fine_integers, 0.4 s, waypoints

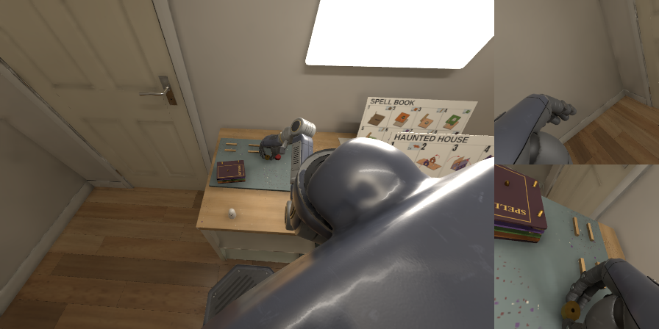R 416 -466 30, 0 -1 -100, 97 26 0, 17, tips 15 29 124, 24 61 126, 6 60 125, -10 40 59, -21 40 53. L 310 392 299, 35 -11 -93, -84 -48 -25, 96, tips 15 12 123, 21 -106 124, 4 -106 125, -13 -107 122, -28 -104 102. Base. Head -41 52. Camera 89 -50 628, 46 -41 -79, -66 -75 0
41587,-46573,3033,19063,24912,-52,1680,1494,2871,12366,2400,6150,12555,603,5950,12526,-977,4049,5863,-2129,3975,5345,31036,39238,29899,-25726,15588,-5528,9600,1501,1197,12309,2110,-10564,12424,399,-10618,12530,-1256,-10691,12154,-2816,-10436,10223,0,0,0,-7202,9021

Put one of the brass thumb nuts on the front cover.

41641,-46567,5863,19071,24904,-47,177,1612,4106,12021,2290,5506,12310,542,5357,12267,-983,4115,5737,-2131,4080,5178,31025,39243,29901,-25736,15591,-5533,9600,1500,1195,12310,2110,-10563,12425,399,-10616,12531,-1257,-10692,12153,-2816,-10435,10223,9,3,-2,-7190,9020
